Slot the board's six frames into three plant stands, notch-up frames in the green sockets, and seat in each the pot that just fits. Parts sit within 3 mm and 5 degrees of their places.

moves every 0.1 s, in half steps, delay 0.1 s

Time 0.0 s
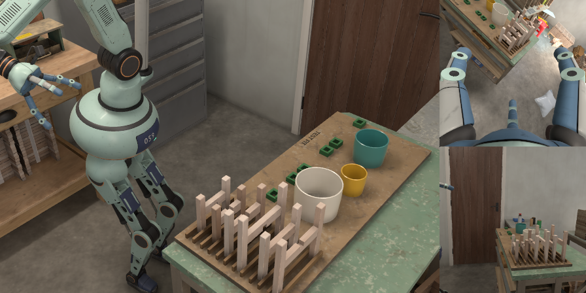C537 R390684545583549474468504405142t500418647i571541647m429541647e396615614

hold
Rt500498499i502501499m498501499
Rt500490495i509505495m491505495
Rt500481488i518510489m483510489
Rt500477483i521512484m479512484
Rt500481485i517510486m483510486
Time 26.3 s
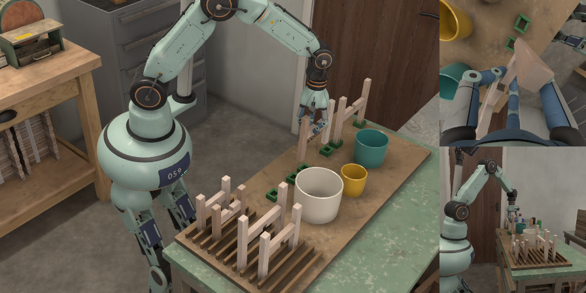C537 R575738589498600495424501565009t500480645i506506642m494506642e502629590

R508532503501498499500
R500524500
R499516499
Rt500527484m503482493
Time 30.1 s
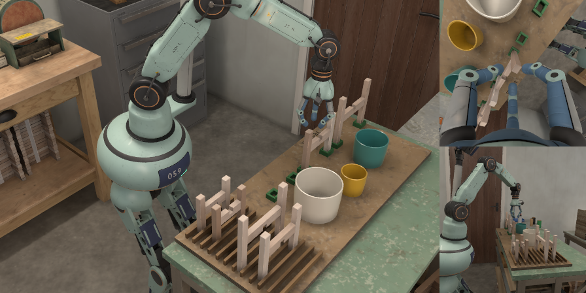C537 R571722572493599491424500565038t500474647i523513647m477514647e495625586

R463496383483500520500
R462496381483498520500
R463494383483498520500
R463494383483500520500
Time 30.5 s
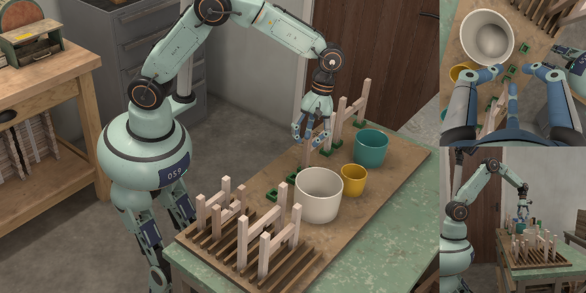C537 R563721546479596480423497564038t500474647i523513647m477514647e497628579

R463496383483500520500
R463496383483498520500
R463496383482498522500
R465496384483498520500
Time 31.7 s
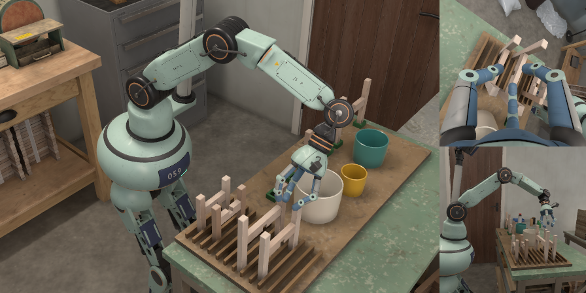C537 R544724487452577458425489565038t500474647i523513647m477514647e505644557

R500518500
hold
hold
hold
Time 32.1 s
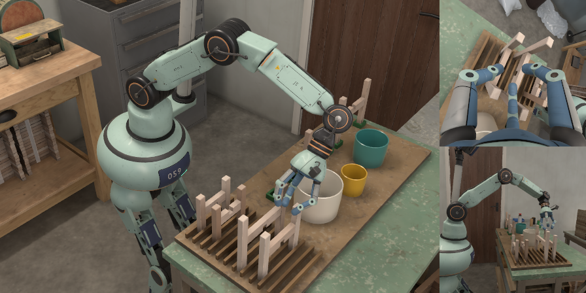C537 R544726487452577458425489565038t500474647i523513647m477514647e505645557

R501520501
R501542501500500503500
R501566499
R501578499
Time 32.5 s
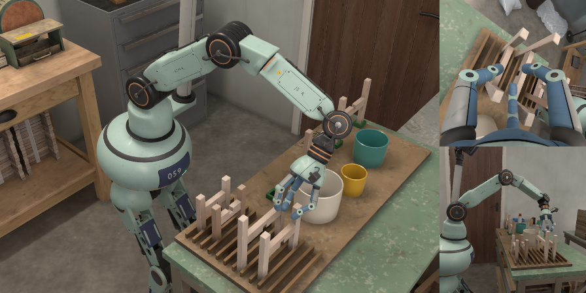C537 R544734487451576458425488565038t500474647i523513647m477514647e508649556

R500580500
R499572501t500504500i496498500m504498500
R500552500t500505498i494497498m506497498
R500536500t500503500i497499500m503498500
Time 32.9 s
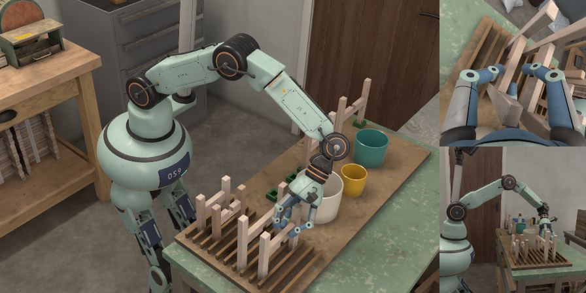C537 R544749488451576458425488565031t500477646i521512646m479512646e511656553

R500516500t500505498i494497498m506497498
Rt500499501i501501501m499501501
R500500500i501500501m499501501
Ri493495501m507496501
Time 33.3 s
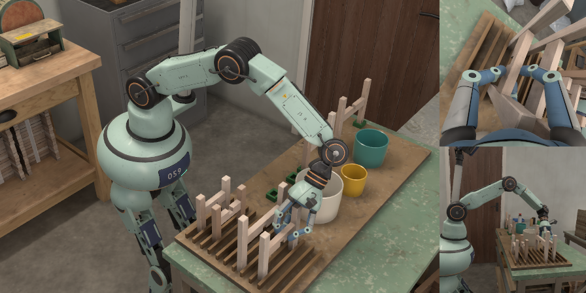C537 R544751487451576458425488565028t500478646i519511646m481511646e512657553

Rt500507497i492495496m508495496
Rt500517493i481489489m518489489
Rt500524489i477486483m523487484
R500494500i482487487m518488488
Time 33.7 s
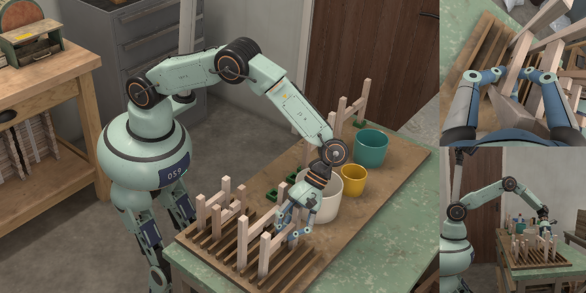C537 R544752487451576458425488565010t500481646i506508642m493507641e512657553

R500482500t500521489i489487491m512488491
R499468501m511487491
R499458501500500500500i490486491
R500460503
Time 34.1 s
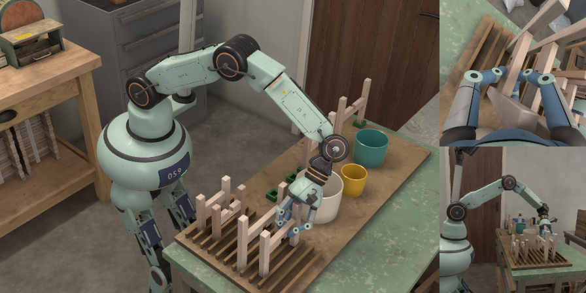C537 R544746487452576457425489565010t500481646i506508642m494507642e510653554

R501468501
R501478499t500522488i490486491m509486491
hold
R500498500
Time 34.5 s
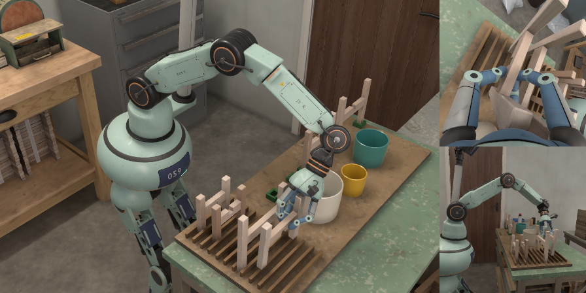C537 R544741487451576457425488565009t500481646i506507642m494507642e509651555

Ri491486492m508486492
hold
R500488500
R500466500
R501440504i492485492m507485493
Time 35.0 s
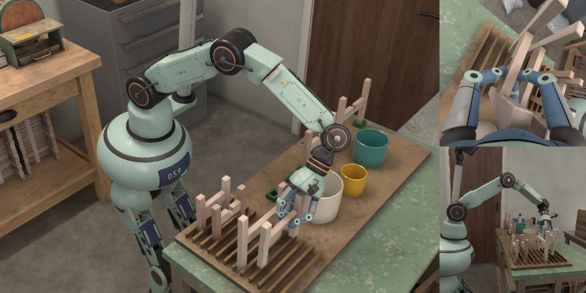C537 R544738487452576457425488565009t500481646i506507642m494507642e508650555

R501414507
R503398513
R507388520
R514388533t500523487i493485493m506485493
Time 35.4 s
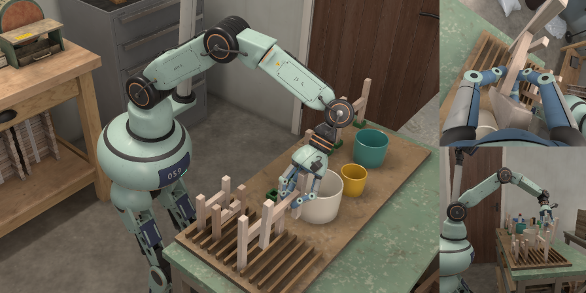C537 R545717490452577457425489565009t500481646i507507642m494506642e504642560

R518396548
R523412565
R530432585499498501500i494485493m505485493
R536460601499492501500
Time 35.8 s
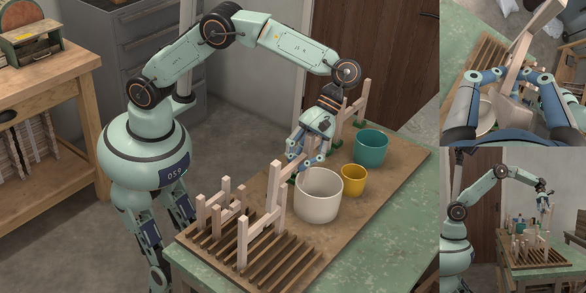C537 R550697504452576457424489564009t500480646i507507643m494506642e502635568

R539488607500480500500
R538504613500468500500t500524486i495485493m504485493
R534510614497456500500
R533512615499450499500
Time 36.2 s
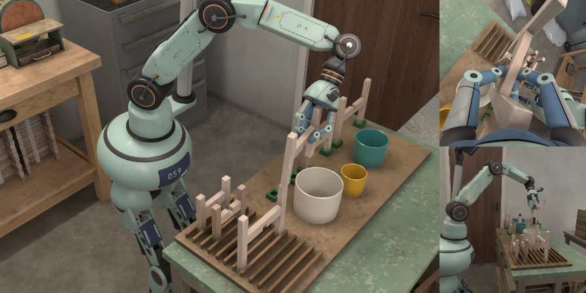C537 R560697531466575443409490540009t500480646i507506643m494506642e498628581

R531510614499448499500i496485494m503485494
R530510615497446497500
R528512614499446496500
R527512615500446497500i497485495m502485495
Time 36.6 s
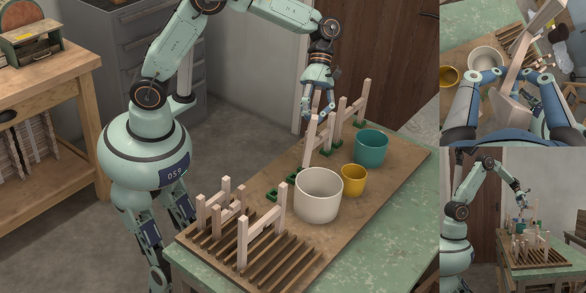C537 R566699553490575434401492506009t500480646i507506643m494506642e490621591

R526512614500446497500
R524518612500448497500
R523530608500448497500
R522548598500448497500
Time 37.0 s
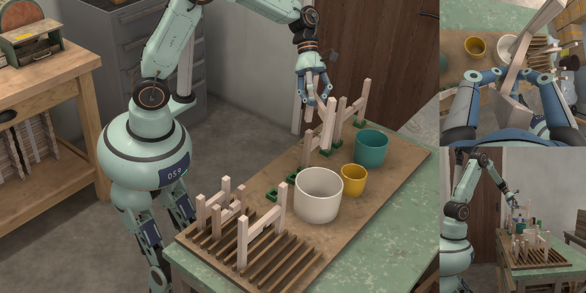C537 R572705581522574436408494462009t500480646i507506643m494506642e485618598

R519568585502446496500
R516588566502448496500t500525485i498485494m502485495
R510602545503450497500
R505608530501458499500
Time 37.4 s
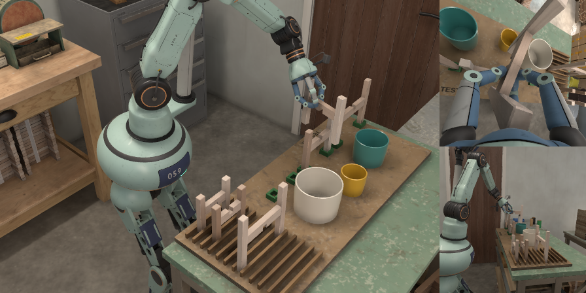C537 R576721594543573448426496433009t500480646i507506643m494506642e486619601

R502598514501472499500
R500582506501484499500
R499554499501494499500
R500536497
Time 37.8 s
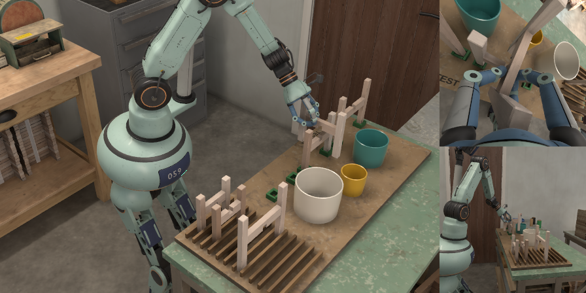C537 R576739596551573455436497423009t500480646i507506643m494506642e494624603

R500520497
R500510500
R500504500
R500504500
